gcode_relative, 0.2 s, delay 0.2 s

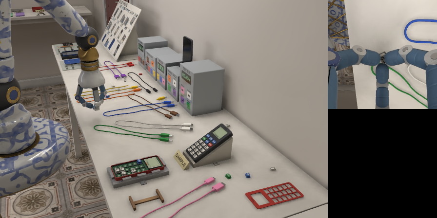R 331 111 48, 0 1 -100, 91 -41 0, 8, tips 0 -12 133, 10 6 133, -11 6 133. Base. Camera 188 -949 567, 32 83 -45, 93 -36 0

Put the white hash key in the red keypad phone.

G91 G1 X-0.9 Y-52.6 Z0.3 A-0.2 B0.3 C-4.9 S0.0
